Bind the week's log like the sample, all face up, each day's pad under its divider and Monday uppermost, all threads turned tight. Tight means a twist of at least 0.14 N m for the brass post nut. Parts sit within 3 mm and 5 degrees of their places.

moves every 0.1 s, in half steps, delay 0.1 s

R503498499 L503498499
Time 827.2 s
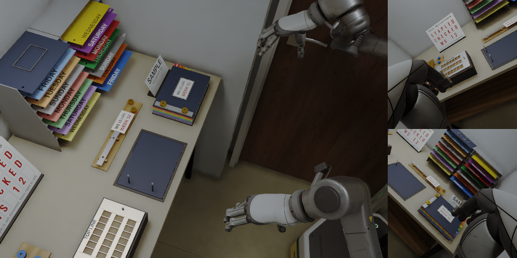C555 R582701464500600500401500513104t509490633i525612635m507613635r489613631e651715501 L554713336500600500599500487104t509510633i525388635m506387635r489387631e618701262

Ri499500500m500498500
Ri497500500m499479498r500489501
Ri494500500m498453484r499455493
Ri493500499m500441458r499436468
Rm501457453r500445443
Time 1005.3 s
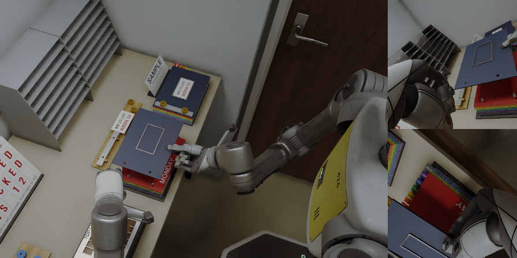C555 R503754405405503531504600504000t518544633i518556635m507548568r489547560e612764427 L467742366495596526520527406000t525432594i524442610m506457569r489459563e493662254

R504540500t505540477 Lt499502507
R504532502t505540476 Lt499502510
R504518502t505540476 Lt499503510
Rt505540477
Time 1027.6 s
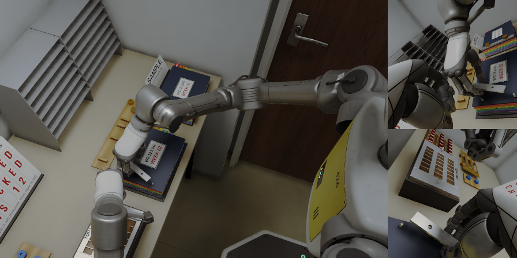C555 R476761393499600501448500415013t516536634i526565635m507565635r489547560e563732451 L467742366495596526520527406000t525432594i524442610m506457569r489459563e493661254

R528512475498462499500t499513496 Lt499501509
R514520488501482498500t499513496 Lt499502508
R506516496t499513496 Lt498504510
R503506499498500499500t499513496 Lt499501509
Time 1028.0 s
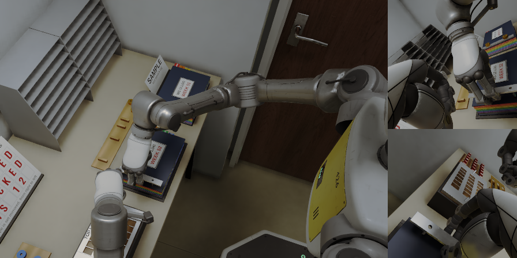C555 R480763389499600501469500405013t516536634i526565635m507565635r489547560e562731451 L467742366495596526520527406000t525432594i524442610m506457569r489459563e493661254

R502500501t499513496
Rt499513496 Lt499504509
Rt499513496 Lt498505510
R500502500504498500500t499513496
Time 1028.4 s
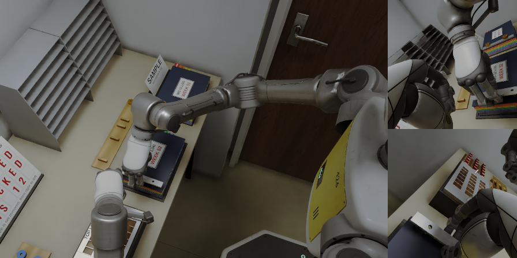C555 R481764388500600500469500405013t516536634i526565635m507565635r489547560e562731451 L467742366495596526520527406000t525432594i524442610m506457569r489459563e493661254

R500506500506498500500t499513496 Lt499501508
R500508500506498500500t499513496 Lt499503509
R503510499t499513496 Lt499501509
R503510499t499513496
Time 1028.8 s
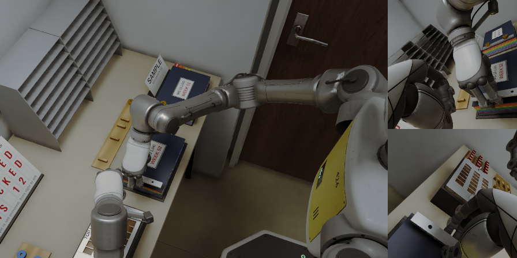C555 R480766389500600504470504405013t516536634i526565635m507565635r489547560e561731450 L467742366495596526520527406000t525432594i524442610m506457569r489459563e493661254

R502508501t499513496
R502504501t499513496m500495498
Rt499513496
Rt498513496
Rt498513496
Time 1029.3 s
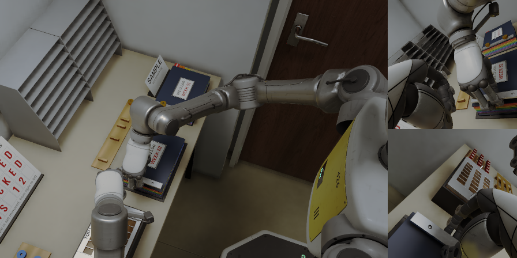C555 R480767388499600504470504405013t516536634i526565635m507565635r489547560e561731450 L467742366495596526520527406000t525432594i524441611m506457569r489459563e493661254

Rt499511497i499495499m500496499
Rt499505499i500498500m500498500
Rt500499500i500501500m500501500
hold
Rt500499500m500501500
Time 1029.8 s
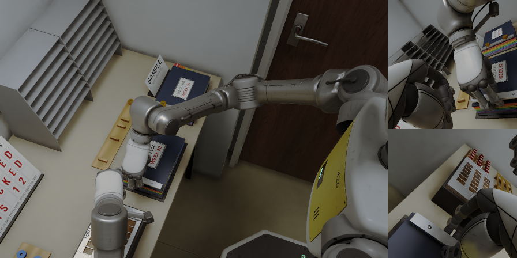C555 R480767388499600504470504405014t516535634i526566636m507565635r489547560e561731450 L467742366495596526520527406000t525431594i524441610m506457569r489459563e493662254

Rt500499500i500501500m500501500 Lt499502509
Rt500497500i500502500m500502500
R504504502t499493500i500507500m500507500r500499502
Rt498491500r500497506
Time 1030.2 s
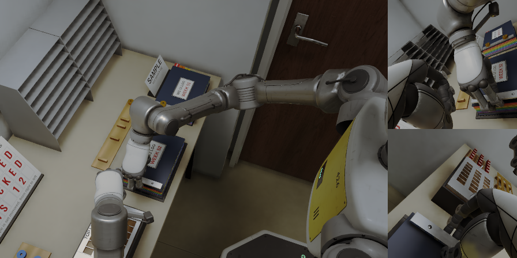C555 R480767388500600504470504405018t516534633i526568635m507568635r489547560e561731450 L467742366495596526520527406000t525431595i524442610m506457569r489459563e493661254

Rt498490501r500497507
Rt498490501r500498507
Rr500499505
R503502503t499493501r500500504
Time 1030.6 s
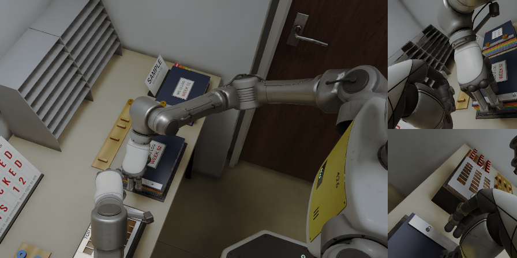C555 R480767388500600504470504405029t515529633i526574635m507574635r489544567e561731450 L467742366495596526520527406000t525431595i524442610m506457569r489459563e493661254

R503486503t499494501
R503466503
R500452515499504502500t500501500
R496452535500510500500t501505500 Lt499502508
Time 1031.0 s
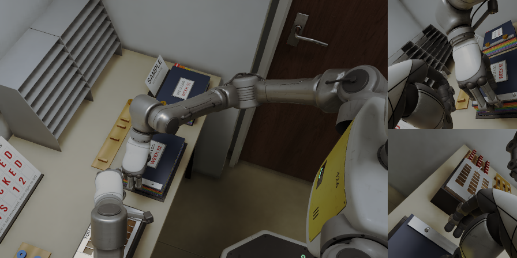C555 R480764389500600504470504405036t514522634i526574635m507574635r489544571e561730451 L467742366495596526520527406000t525431595i524442610m506457569r489459563e493661254

R491466570498522499500e513490527
R484484602497532501500 Lt499502509
R483498621497536501500 Lt499502508
R481500624497536501500t500501500 Lt498505510
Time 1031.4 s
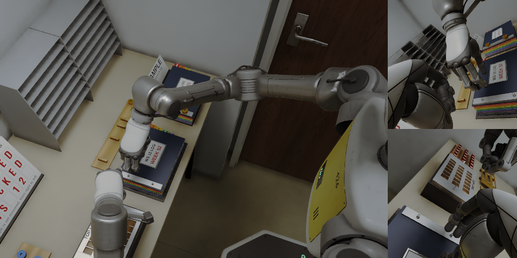C555 R478757402500600503457503410031t515526634i526574635m507574635r489544571e564728457 L467742366495596526520527406000t525431595i524442610m506457569r489459563e493661254

R480498622500538500500
R480498622500538500500
R480498622499538502500 Lt499501508
R482498622499538502500
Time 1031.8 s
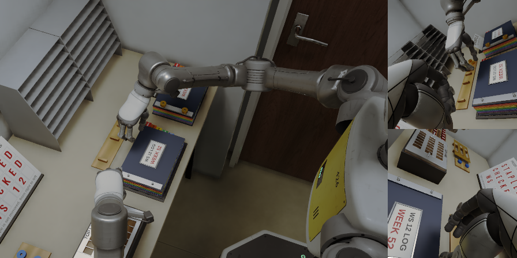C555 R473757428501600502434502425031t515527634i526574635m507574635r489544571e571726465 L467742366495596526520527406000t525432594i524442610m506457569r489459563e493661254

R483500621499536502500 Lt499504509
R482500618499536502500 Lt498505510
R485514593500530500500
R490528567502522501500 Lt499501506
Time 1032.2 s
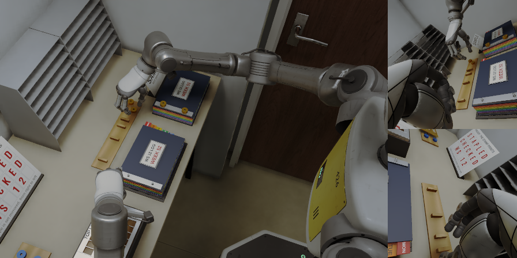C555 R469758453500600500416500445031t515527634i526574635m507574635r489544571e575723470 L467742366495596526520527406000t525432594i524442611m506457569r489459563e493661254

R494540534 Lt499501507
R499542513502504501500 Lt499501509
R503530499 Lt499502508
hold
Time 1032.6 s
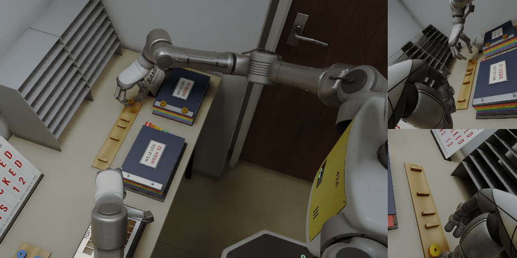C555 R468765463500600500411500454031t515527634i526574635m507574635r489544571e575724469 L467742366495596526520527406000t525432594i524442610m506457569r489459563e493661254

hold
hold
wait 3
R501498498
hold
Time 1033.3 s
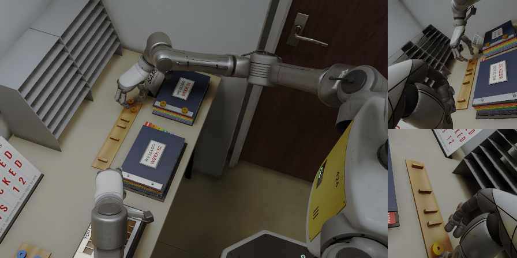C555 R468767463500600500411500454031t515527634i526574635m507574635r489544571e576725469 L467742366495596526520527406000t525432594i524442610m506457569r489459563e493661254

hold
R503512499
R505524498
R505530498
R503528499499500502500
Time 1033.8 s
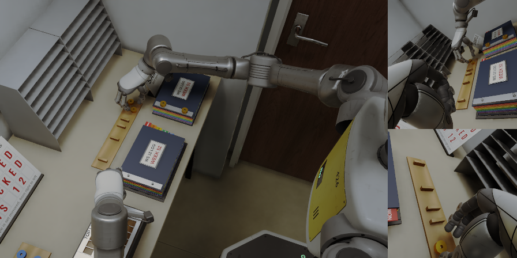C555 R468770463500600500411500454031t515527634i526574635m507574635r489544571e576726468 L467742366495596526520527406000t525432594i524442610m506457569r489459563e493661254

R503524499
R503518499 Lt499502507
R503514499 Lt498505511
R503510499 Lt498504511
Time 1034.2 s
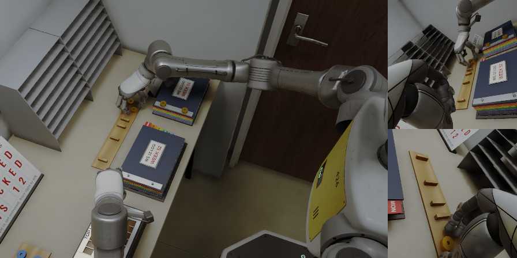C555 R468776463500600500411500454031t515527634i526574635m507574635r489544571e576728467 L467742366495596526520527406000t525432593i524442609m506457569r489459563e493661254

R503506499 Lt499501507
Lt498504510
Lt499501508
Lt499502508
Rt500502500i500499500m500499500 Lt499503509
Rt501505500i500495500m500495500 Lt499501508
Ri500492500m500492500 Lt499501509
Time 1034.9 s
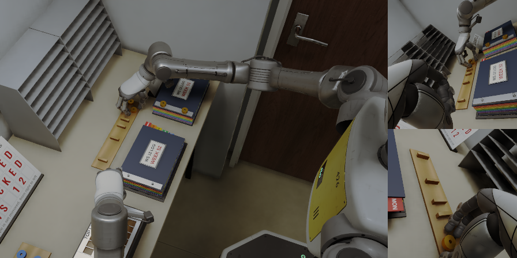C555 R468777463500600500411500454030t515527634i526574635m507574635r489544571e576728466 L467742366495596526520527406000t525432593i524442609m506457569r489459563e493661254

Rt501506500i500495500m500496500 Lt499503509
Rt501506500i500495500m500495500 Lt498505510
Rt501507499i500496500 Lt499501509
Rt501508499m500497500 Lt499502508
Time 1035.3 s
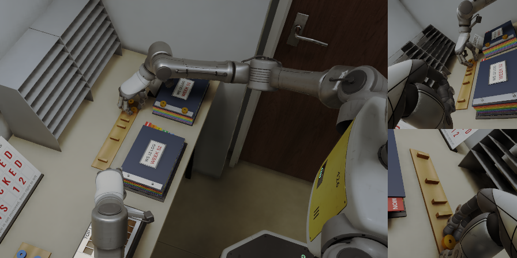C555 R468776463500600500411500454020t515530635i526566636m507566635r489544571e576728466 L467742366495596526520527406000t525432594i524442610m506457569r489459563e493661254

Rt501507498i499499499m500499499 Lt498504510
Rt501509497i499498498m500498498r500500497 Lt498505511
Rt501512496i499496498m500496498
Rt501511497r500500497 Lt499500507
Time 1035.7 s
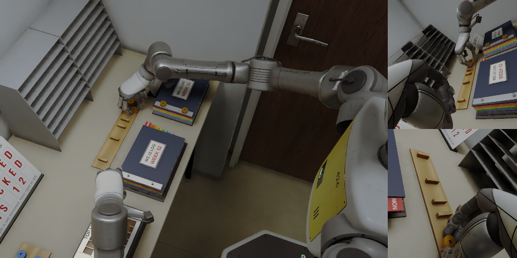C555 R468777463500600500411500454015t516534634i525566635m507566634r489544570e576728466 L467742366495596526520527406000t525433594i524442610m506457569r489459563e493662254

R501500498t500510498r500500497 Lt499500509
Rt500509498i499495499r500500497
Rt500510498r500500497 Lt499502508
Rt500510498i499494499r500501497
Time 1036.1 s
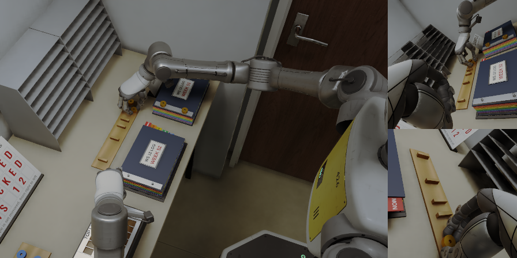C555 R468777463500600500411500454015t516534634i525565635m507565634r489544565e576728466 L467742366495596526520527406000t525432594i524441610m506457569r489459563e493661254

Rt500511497r500501497
R503492499t500511497m499495499r500501497
R503482499t500511497r500501497
R502466501t500511497
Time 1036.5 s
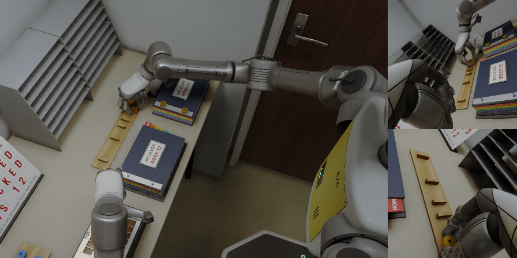C555 R468776463500600500411500454014t516535634i526565636m507565635r489545562e576728466 L467742366495596526520527406000t525432594i524442610m506457569r489459563e493661254

R501454498t500511497r500501499
R504444491500496500500t500507498i499495498m500498498r500501499
R509442478500488500500t499507498
R515456454500472500500t499508498m500497499
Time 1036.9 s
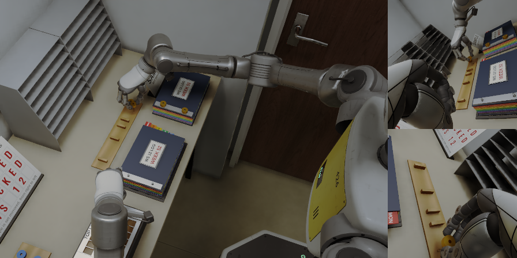C555 R469765461499600500413499451014t516534634i525565635m506565634r489546560e576725469 L467742366495596526520527406000t525432594i524442610m506457569r489459563e493661254

R521474429500456500500t499509497
R526488411500446500500t500511497m500496499
R528492406500444500500t499511497i499494498
R529494404499442497500t499511497
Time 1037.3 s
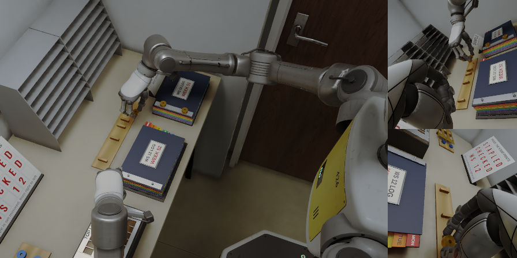C555 R472761447499600501431500427014t516535634i525566635m506565635r489547560e575723469 L467742366495596526520527406000t525432593i524442610m506457569r489459563e493661254

R528492406499442497500t499510497
R526492405498442499500t499510497m500496498 Lt498504510
R529494404498442499500t499510497 Lt498505511
R529494404498442499500t499510497 Lt499501507
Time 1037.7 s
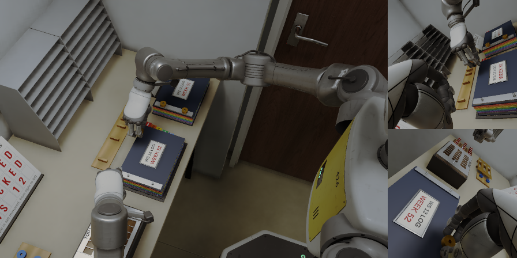C555 R478760425499600500472500404014t516535634i525565635m507564635r489547560e568722465 L467742366495596526520527406000t525432594i524442610m506457569r489459563e493661254

R529494404499442497500t499510497 Lt499502508
R529492404501442498500t499511497
R529492404500442500500t498511497 Lt499503510
R529492404498442499500t498511497 Lt499501508
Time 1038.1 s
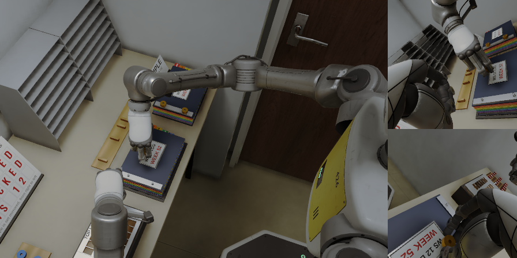C555 R483759407499600501508501400014t516535634i525565635m507564635r489547560e561721460 L467742366495596526520527406000t525432593i524442609m506457569r489459563e493661254

R527494407498442499500t498510497 Lt499501509
R525498417500450500500t498510497 Lt499504509
R521502433501460498500t498510497 Lt499501509
R513510462501476498500t498511497
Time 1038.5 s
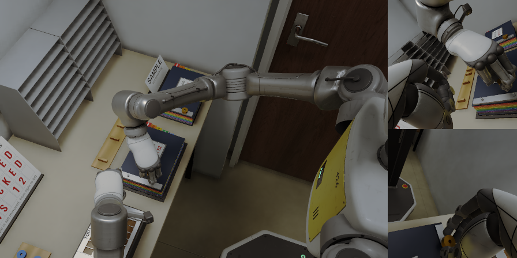C555 R488759389499600500546501411014t516535634i525565635m507564635r489547560e551720449 L467742366495596526520527406000t525432594i524442609m506457569r489459563e493661254

R506518485498490499500t498509498i500495499m500497499 Lt499504509
R503512497t497508498 Lt498505510
R504504502t497507498i500496499m500498499 Lt499501509
Rt497507498i499496499 Lt499501507
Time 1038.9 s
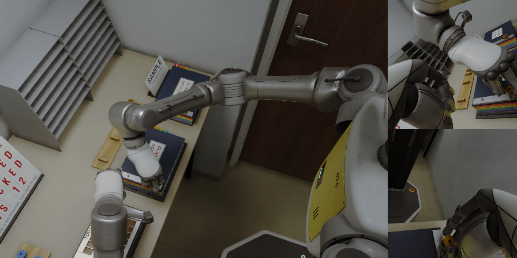C555 R489762385500600500553500415014t516534634i526565635m507565635r489547560e549720445 L467742366495596526520527406000t525432594i524442609m506457569r489459563e493661254

Rt497507498r500500501 Lt498504511
Rt497507498 Lt499501507
Rt497507498
Rt497507498 Lt499501509
R503498503t497507498
